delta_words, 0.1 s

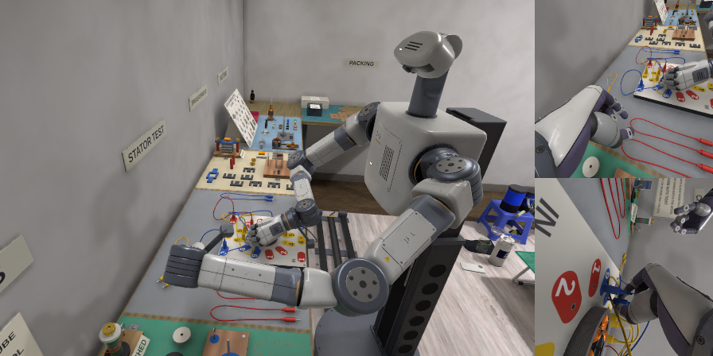R -39 687 807, -70 57 43, -57 -8 -82, 1, tips 15 35 124, 16 57 126, 7 45 64, -10 43 57, -22 41 51. L -112 587 571, 41 87 29, 58 0 -82, 8, tips 15 -30 125, 15 -63 125, 6 -43 74, -10 -40 66, -22 -39 60. Base. Camera 744, 2 48 88, 100 -3 0

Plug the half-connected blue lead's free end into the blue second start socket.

R down 5 tipaway 0 close 1t500509497i501491497m500499500r500500500l500500500 L right 0 open 1t501500500i500499500m500500500r500499500l501500500 B500500500
